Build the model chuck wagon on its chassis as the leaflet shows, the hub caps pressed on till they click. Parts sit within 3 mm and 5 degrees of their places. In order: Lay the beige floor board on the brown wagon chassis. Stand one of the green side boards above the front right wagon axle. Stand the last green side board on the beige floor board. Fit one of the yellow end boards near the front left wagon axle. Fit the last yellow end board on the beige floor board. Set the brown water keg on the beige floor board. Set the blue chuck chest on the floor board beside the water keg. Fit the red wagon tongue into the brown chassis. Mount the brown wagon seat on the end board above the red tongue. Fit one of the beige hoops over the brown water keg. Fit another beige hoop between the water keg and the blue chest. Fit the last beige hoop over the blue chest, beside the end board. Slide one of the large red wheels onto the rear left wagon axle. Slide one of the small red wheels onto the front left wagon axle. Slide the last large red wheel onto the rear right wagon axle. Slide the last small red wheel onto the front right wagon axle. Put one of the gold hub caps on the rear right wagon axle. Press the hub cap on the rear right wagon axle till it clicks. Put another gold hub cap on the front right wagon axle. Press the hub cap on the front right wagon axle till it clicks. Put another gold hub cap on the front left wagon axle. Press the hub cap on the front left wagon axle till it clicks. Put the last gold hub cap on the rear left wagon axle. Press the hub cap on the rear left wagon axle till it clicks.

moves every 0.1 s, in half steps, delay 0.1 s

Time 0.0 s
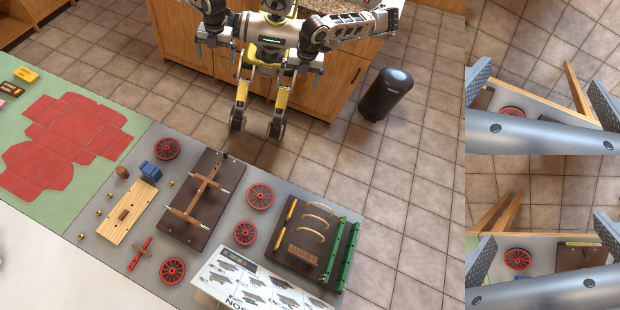C562 R484671440500600500598500479110e444632498 L558676417500600500598500479110e623634446

hold
R500496500 L500496500
R500486500e500486500 L500486500e500486500
R500474500e500472500 L500474500e500472500
R500464500e500462500 L500464500e500462500
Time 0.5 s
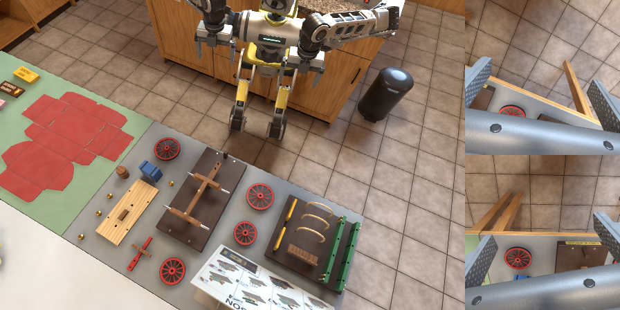C562 R484668440500600500598500479110e444629498 L558673417500600500598500479110e622631447

R500454500e501458498 L500454500e500458500
R500448500e503456499 L500446500e497456501
R500454500e503458499 L500454500e499458502
R500460500e500460500 L500460500e500460500
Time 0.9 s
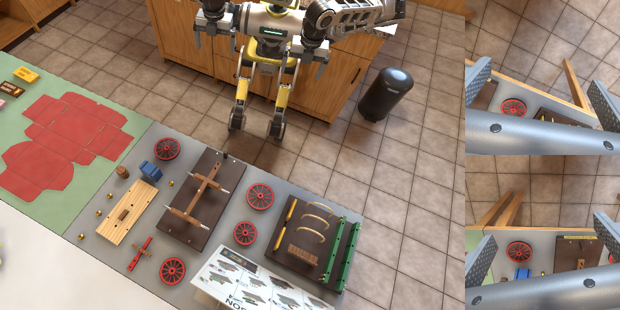C562 R484657440500600500598500479110e445619498 L558663417500600500598500479110e622621447

R500460500e500460500 L500462500e500460500
R500460500e500460500 L500460500e500460500
R500460500e500460500 L500460500e500460500
R500462500e500460500 L500460500e500460500
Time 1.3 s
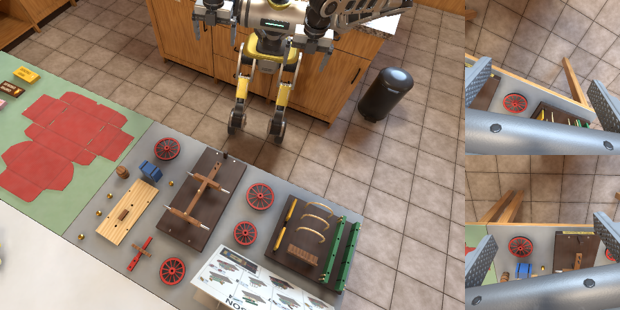C562 R484648440500600500598500479110e445610498 L558654417500600500598500479110e622613447

R500464500e498462499 L500462500e500460500
R500462500e498460499 L500462500e500460500
R500460500e500460500 L500460500e500460500
R500460500e500460500 L500460500e500462500
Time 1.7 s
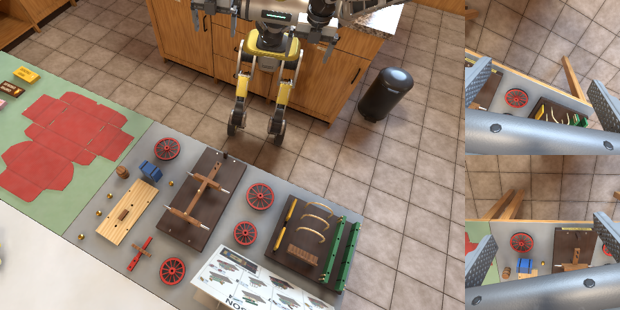C562 R484640440500600500598500479110e445601498 L558645417500600500598500479110e622604447

R500462500e500460500 L500464500e501462498
R500470500e497462501 L500472500e504462497
R500484500e497474501 L500484500e503474499
hold
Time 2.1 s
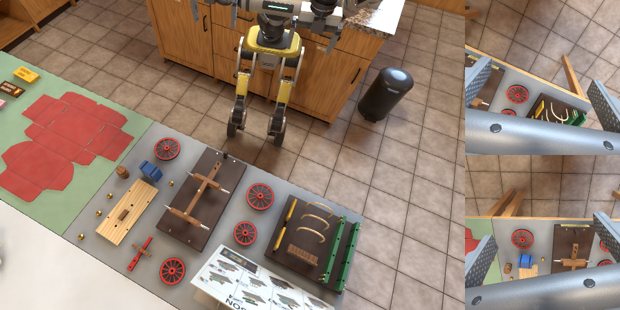C562 R484633440500600500598500479110e444594498 L558639417500600499598500479110e623596446

hold
hold
hold
hold
B502500497
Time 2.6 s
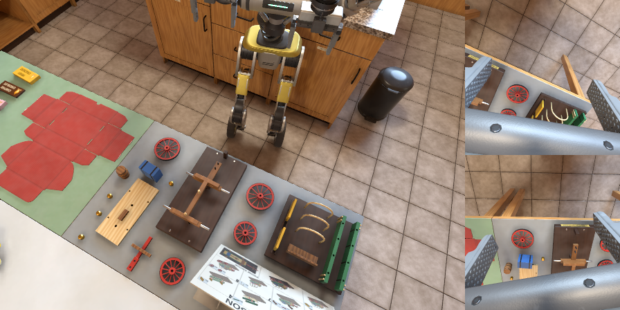C562 R484633440500600500598500479110e444594498 L558639417500600500598500479110e623596447

B508500488
B517500474
R496502498 B526499460
L496502498 B533498449
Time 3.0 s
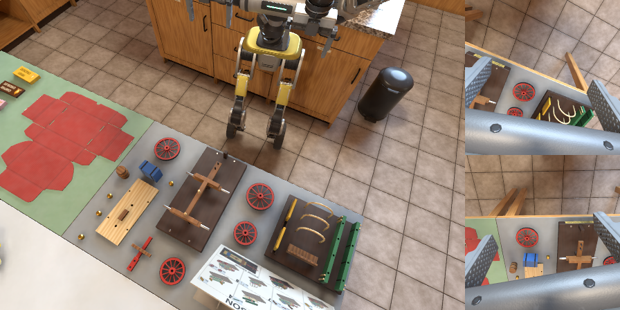C562 R477633438500600500596500472110e442594499 L549638410500600499596500472110e616596435

L496500500 B539498440
B543498433
R498500499 B546497429
L498500499 B546497428
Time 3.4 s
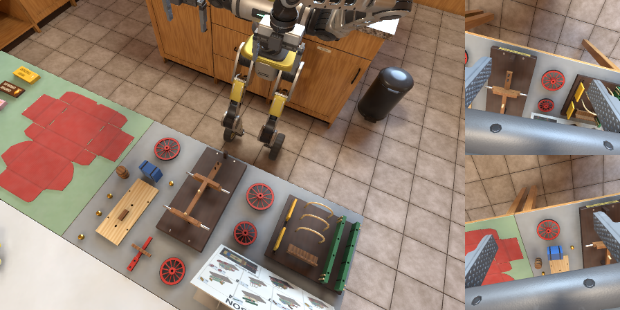C562 R457633436500600500588500453110e434594503 L521639394500600500588500453110e592596405

B544497431
B540497437
B535498445
B528499456
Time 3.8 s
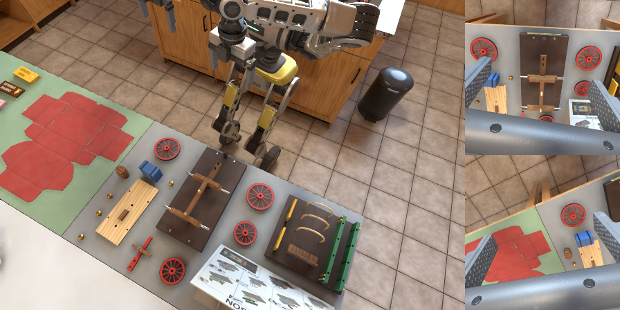C562 R436634438500600500577500437110e428594508 L491639385500600500577500437110e563596381

B520499469
B511499483
R503498499 L504498500 B506500498
B511501514
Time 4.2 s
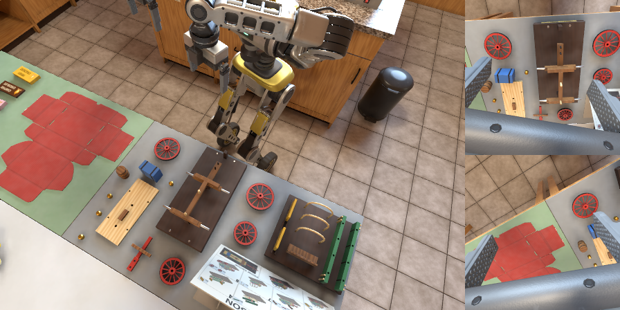C562 R430633439500600500573500432110e426594510 L482638383500600500573500432110e553596375

B524501530
L498504495 B538501545
R497504494 B548502556
B555503564
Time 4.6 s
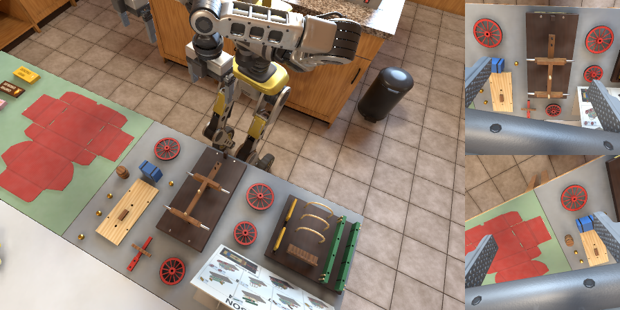C562 R426633416500600500581500442110e413594485 L485639366500600499581500442110e556596368

L504500497 B557504567
B556504566
B551503560
B542502550
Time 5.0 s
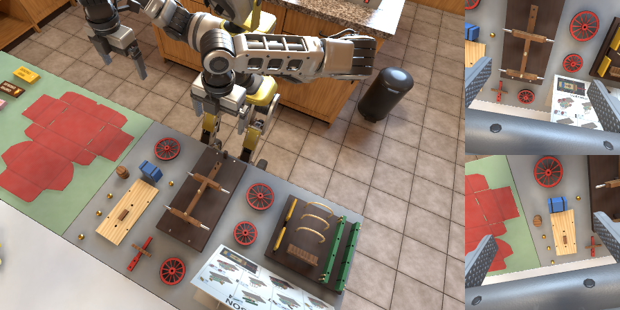C562 R425634377500600500591500459110e398594442 L493639340500600500591500459110e563596356

B531501537
L500498504 B518500521
R500498504 L498498504
R499498506 L497498505
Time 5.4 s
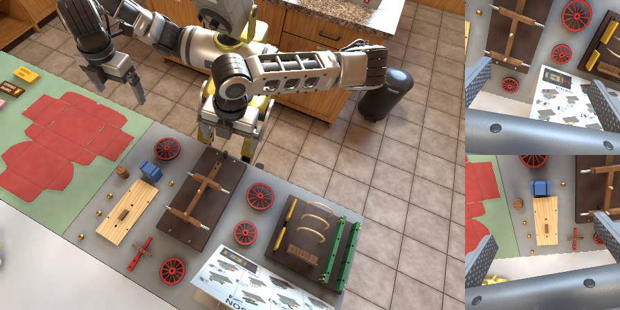C562 R427634362500600501594500466110e395594426 L497639331500600500594500466110e565596352

hold
hold
hold
hold
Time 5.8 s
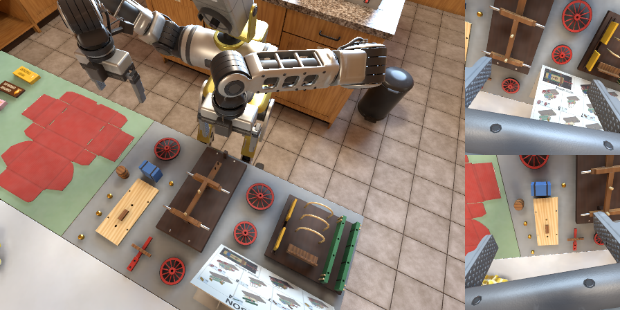C562 R427633364500600500594500466110e395594427 L497639332500600500594500466110e565596353

hold
R497510494500510500460e492508493 L510508494500490500460
R493522487500522500460e487516486 L526520487500480500460
R489538478500538500460 L543536475500464500460
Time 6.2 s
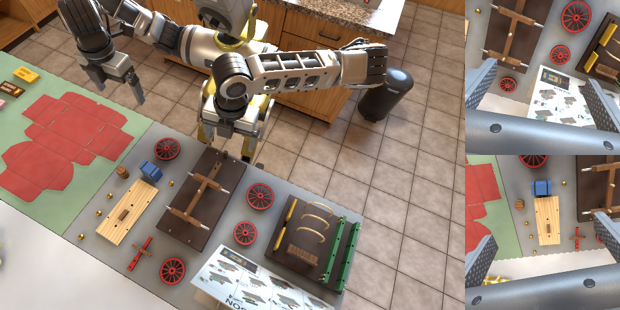C562 R426636362500600500591500459080e393596425 L499641331500600500596500473070e567597353

R486550472500552500470e490516481 L557546470500452500467
R483560468500560500500e487520477 L569554465500444500500
R482564465500564500500e490518476 L573558462500438500500
R481564464500564500500e487522473 L573560462500438500500e558542497
